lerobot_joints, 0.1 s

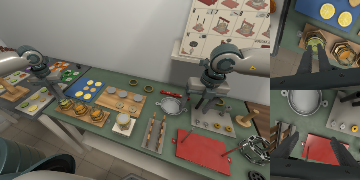R joints 102 34 -98 120 -82 84 -104, 502 -121 158, 0 0 -100, 15 -99 0, 93. L joints 95 97 -96 118 89 -89 51, 379 582 101, 0 0 -100, 51 -86 0, 15. Torso joints 706. Base. Head 20 45. Camera 131 30 583, 66 24 -71, 34 -94 0
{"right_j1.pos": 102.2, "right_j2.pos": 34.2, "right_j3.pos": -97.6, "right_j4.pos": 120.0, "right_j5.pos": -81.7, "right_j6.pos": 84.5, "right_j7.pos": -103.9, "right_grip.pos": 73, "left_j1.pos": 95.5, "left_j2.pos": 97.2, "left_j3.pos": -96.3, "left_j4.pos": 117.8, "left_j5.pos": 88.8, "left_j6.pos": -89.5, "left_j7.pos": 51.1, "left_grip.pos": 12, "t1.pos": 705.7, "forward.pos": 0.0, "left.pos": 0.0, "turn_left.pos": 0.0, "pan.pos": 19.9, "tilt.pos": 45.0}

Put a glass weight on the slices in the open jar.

{"right_j1.pos": 102.2, "right_j2.pos": 34.2, "right_j3.pos": -97.6, "right_j4.pos": 120.0, "right_j5.pos": -81.7, "right_j6.pos": 84.5, "right_j7.pos": -103.9, "right_grip.pos": 73, "left_j1.pos": 94.9, "left_j2.pos": 97.1, "left_j3.pos": -96.9, "left_j4.pos": 117.8, "left_j5.pos": 88.3, "left_j6.pos": -88.4, "left_j7.pos": 51.1, "left_grip.pos": 8, "t1.pos": 705.8, "forward.pos": 0.0, "left.pos": 0.0, "turn_left.pos": 0.0, "pan.pos": 19.9, "tilt.pos": 45.0}
